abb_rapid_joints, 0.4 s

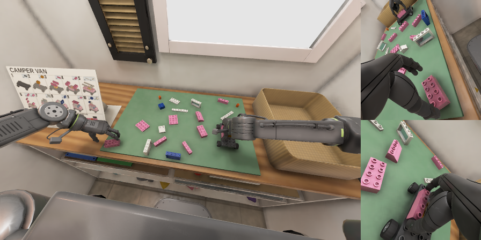R joints 92 48 -113 128 38 -73 94, 461 -143 58, 0 -4 -100, 100 -1 0, 38, tips 12 9 104, 11 82 103, 5 37 53, -9 37 47, -19 35 42. L joints 85 99 -103 114 120 -56 -72, 345 376 64, 0 0 -100, -33 95 0, 74, tips 13 4 104, 20 -83 105, 5 -83 105, -8 -34 56, -18 -33 50. Torso joints 674. Base. Head 8 51. Camera 126 13 538, 62 9 -78, 15 -99 0
T_ROB_R: MoveAbsJ [91.5,47.6,-112.8,127.9,38.1,-73.4,94.2], vmax, fine, tool0;
T_ROB_R: g_MoveTo 37.7;
T_ROB_R: Set_thumb [11.7,9.3,103.9];
T_ROB_R: Set_index [11.0,81.8,102.9];
T_ROB_R: Set_middle [5.1,37.5,52.9];
T_ROB_R: Set_ring [-8.7,36.5,46.9];
T_ROB_R: Set_little [-18.8,34.9,42.5];
T_ROB_L: MoveAbsJ [85.0,99.2,-103.3,114.0,119.7,-55.6,-71.7], vmax, fine, tool0;
T_ROB_L: g_MoveTo 74.3;
T_ROB_L: Set_thumb [12.7,4.1,104.2];
T_ROB_L: Set_index [19.8,-82.9,105.3];
T_ROB_L: Set_middle [5.2,-82.7,105.3];
T_ROB_L: Set_ring [-8.4,-33.5,55.7];
T_ROB_L: Set_little [-17.7,-33.0,50.4];
Set_torso [674.0];
Set_base [0.0,0.0,0.0];
Set_head [8.5,51.3];

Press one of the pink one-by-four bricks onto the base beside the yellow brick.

T_ROB_R: MoveAbsJ [91.9,47.8,-112.4,128.4,38.8,-73.9,93.9], vmax, fine, tool0;
T_ROB_R: g_MoveTo 43.9;
T_ROB_R: Set_thumb [11.5,4.4,104.0];
T_ROB_R: Set_index [10.6,90.3,101.9];
T_ROB_R: Set_middle [5.1,37.5,53.9];
T_ROB_R: Set_ring [-8.7,35.5,47.9];
T_ROB_R: Set_little [-18.8,34.9,43.5];
T_ROB_L: MoveAbsJ [85.0,99.3,-103.3,114.1,119.7,-55.6,-71.8], vmax, fine, tool0;
T_ROB_L: Set_thumb [12.7,4.4,104.7];
T_ROB_L: Set_index [19.8,-83.2,105.7];
T_ROB_L: Set_middle [5.2,-82.9,105.2];
T_ROB_L: Set_ring [-8.7,-33.9,55.2];
T_ROB_L: Set_little [-17.4,-33.0,50.5];
Set_head [8.4,51.3];
